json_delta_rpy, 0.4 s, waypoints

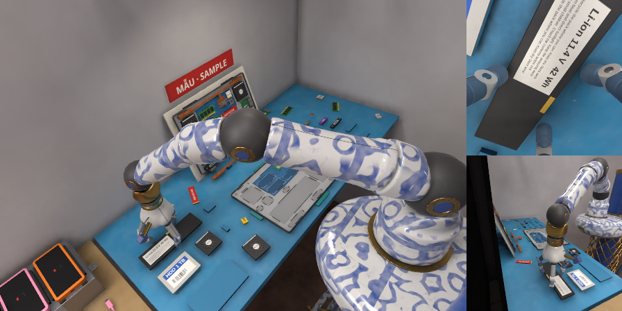R 592 289 28, 0 0 -100, 100 0 0, 77, tips 0 -46 146, 40 23 147, -40 23 146. Base. Camera 40 474 775, 56 -49 -67, -73 -67 -12

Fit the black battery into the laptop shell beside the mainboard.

{"arm": {"position": {"x": 0.1, "y": 0.1, "z": -1.1}, "grip": 0.39, "thumb": {"thumb_x": 0.0, "thumb_y": 12.2, "thumb_z": 0.0}, "index": {"index_x": -10.2, "index_y": -6.1, "index_z": 0.0}, "middle": {"middle_x": 10.2, "middle_y": -6.1, "middle_z": 0.0}}, "base": {"forward": -0.1, "left": 0.2, "turn_left": 0.0}}
